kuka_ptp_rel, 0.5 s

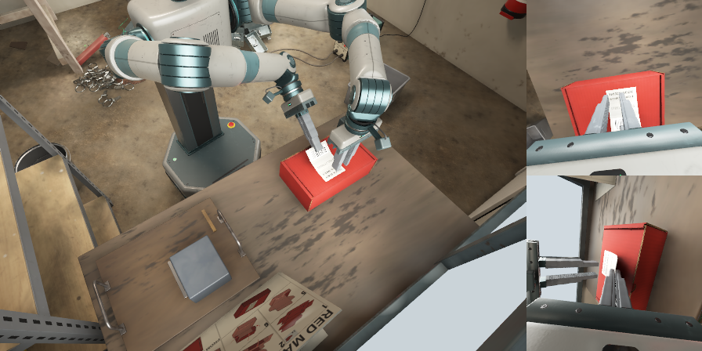R joints 118 0 -115 112 -122 85 35, 649 60 113, 81 -11 -57, -57 6 -82, 0. L joints 106 11 -100 58 107 -93 40, 738 65 125, 0 0 -100, -12 -99 0, 24. Torso joints 528. Base. Camera 940 -400 811, -39 33 -86, 64 77 0

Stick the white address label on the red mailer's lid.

R: PTP_REL {A1 -0.28, A2 -0.05, A3 -0.16, A4 0.14, A5 -0.31, A6 0.11, A7 0.29}
L: PTP_REL {A1 -1.46, A2 0.12, A3 0.05, A4 1.12, A5 -1.11, A6 1.21, A7 0.94}
